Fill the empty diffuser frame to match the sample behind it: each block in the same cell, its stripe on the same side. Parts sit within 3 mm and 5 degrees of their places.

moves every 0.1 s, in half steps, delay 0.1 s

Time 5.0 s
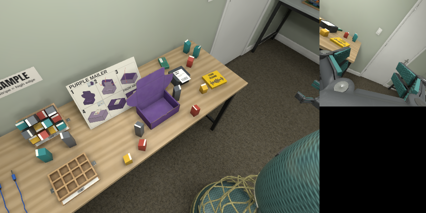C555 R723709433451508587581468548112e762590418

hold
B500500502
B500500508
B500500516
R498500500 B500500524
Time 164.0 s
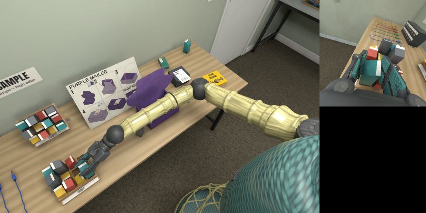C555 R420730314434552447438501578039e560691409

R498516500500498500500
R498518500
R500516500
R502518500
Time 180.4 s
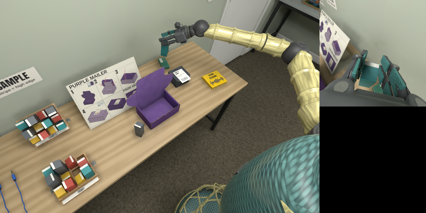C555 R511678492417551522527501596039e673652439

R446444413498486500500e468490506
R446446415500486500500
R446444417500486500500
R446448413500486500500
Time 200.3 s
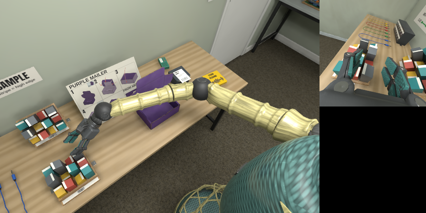C555 R409714337435556449438500578075e560683402

R542454535500498500525
R534468524
R519480515
R509492507
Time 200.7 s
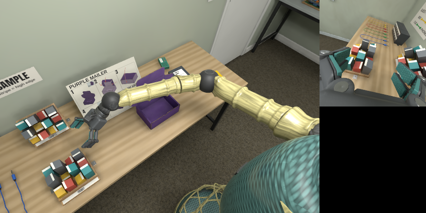C555 R417706343436556448437500578112e568678411

R502498502
hold
hold
hold
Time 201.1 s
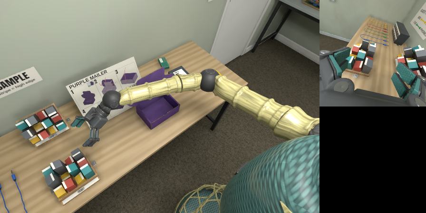C555 R418705344436556448437500578112e569678412

R500500498
hold
hold
hold
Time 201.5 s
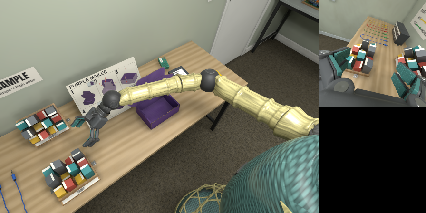C555 R418705344436556448437500578112e569678412

hold
hold
hold
hold
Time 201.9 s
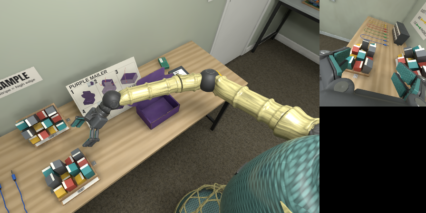C555 R418705344436556448437500578112e569678412

done
